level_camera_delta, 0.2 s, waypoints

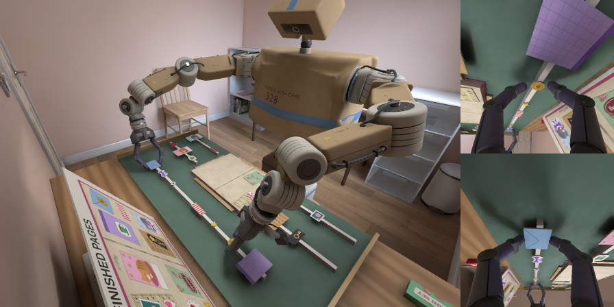R -309 489 718, 28 91 -32, 75 0 66, 39, tips 0 -28 146, 0 27 146. L 15 488 357, -38 91 18, -42 0 -91, 34, tips 0 25 146, 0 -25 146. Base. Camera 524, 1 52 85, 100 -2 0

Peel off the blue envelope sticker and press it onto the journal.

R500493500500500500485t500502499i500497499 L500500500500500500499t500501499i500500500
